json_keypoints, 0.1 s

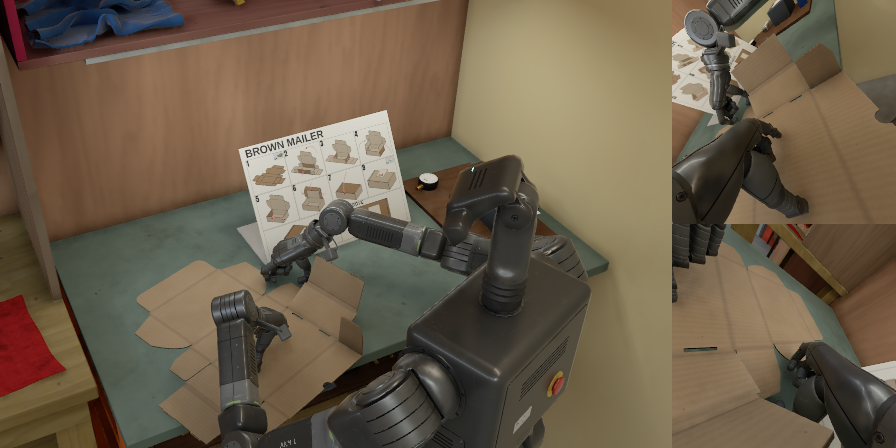R 622 -163 849, 7 1 -100, 69 72 6, 30, tips 16 16 107, 16 78 107, 6 43 74, -9 40 66, -21 39 59. L 479 31 864, 1 1 -100, -23 97 1, 68, tips 16 9 123, 15 -104 124, 6 -44 75, -10 -40 66, -21 -39 60. Base. Camera -401 859 2097, 52 -61 -59, -75 -67 3
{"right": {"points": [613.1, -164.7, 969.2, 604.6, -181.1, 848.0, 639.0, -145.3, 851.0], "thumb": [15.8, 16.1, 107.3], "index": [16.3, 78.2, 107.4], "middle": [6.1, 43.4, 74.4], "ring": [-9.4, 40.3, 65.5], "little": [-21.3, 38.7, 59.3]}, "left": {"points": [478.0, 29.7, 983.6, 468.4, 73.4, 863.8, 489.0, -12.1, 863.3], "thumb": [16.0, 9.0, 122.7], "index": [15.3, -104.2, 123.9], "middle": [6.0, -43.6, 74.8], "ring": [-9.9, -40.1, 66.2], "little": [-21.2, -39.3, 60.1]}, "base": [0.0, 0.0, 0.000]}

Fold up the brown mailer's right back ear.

{"right": {"points": [613.7, -154.9, 965.4, 605.2, -171.4, 844.3, 639.7, -135.5, 847.2], "thumb": [15.9, 16.0, 107.2], "index": [16.2, 78.3, 107.3], "middle": [6.0, 43.3, 74.4], "ring": [-9.5, 40.8, 65.2], "little": [-20.9, 38.6, 58.9]}, "left": {"points": [477.6, 28.8, 968.7, 467.8, 70.5, 850.8, 484.7, -0.3, 846.9], "thumb": [14.2, 7.4, 122.8], "index": [17.5, -90.9, 127.4], "middle": [6.4, -43.4, 74.7], "ring": [-10.0, -40.1, 65.6], "little": [-20.8, -38.7, 60.1]}, "base": [-0.1, 0.1, 0.000]}
